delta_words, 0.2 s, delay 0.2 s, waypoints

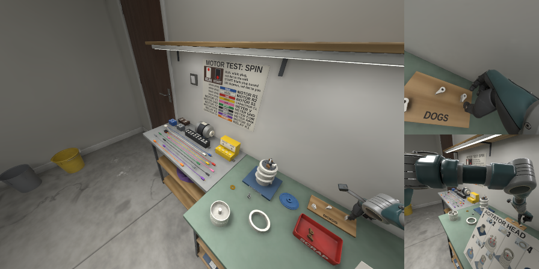R 679 652 291, 1 100 0, 84 -1 54, 18, tips 15 24 124, 15 70 125, 7 44 74, -10 40 66, -21 39 60. Base. Head 0 35. Camera 708, 0 57 82, 100 0 0

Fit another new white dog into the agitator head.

R down 24 away 4 tipaway 0 open 1t500500500i500500500m500500500r500500500l500500498 B500500500
